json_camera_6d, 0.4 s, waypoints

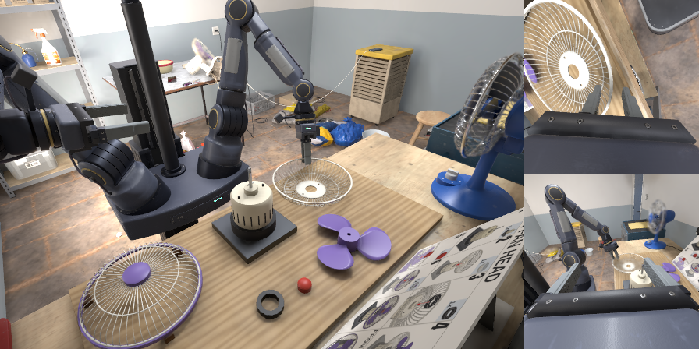R -253 -109 558, 77 -25 59, 63 42 -65, 110. L 148 -48 968, 7 98 18, -5 -17 98, 36. Base. Camera 565, -4 -83 -56
{"right": {"position": [-0.253, -0.109, 0.558], "rotation": [0.086, -0.874, -0.479, 0.635, 0.418, -0.650], "gripper": 0.110}, "left": {"position": [0.148, -0.048, 0.968], "rotation": [-0.996, 0.077, -0.037, -0.050, -0.172, 0.984], "gripper": 0.036}, "base": [0.000, 0.000, 0.000]}

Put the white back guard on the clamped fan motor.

{"right": {"position": [-0.253, -0.109, 0.558], "rotation": [0.086, -0.874, -0.478, 0.635, 0.418, -0.650], "gripper": 0.110}, "left": {"position": [0.148, -0.047, 0.968], "rotation": [-0.996, 0.077, -0.038, -0.050, -0.171, 0.984], "gripper": 0.000}, "base": [0.000, 0.000, 0.000]}
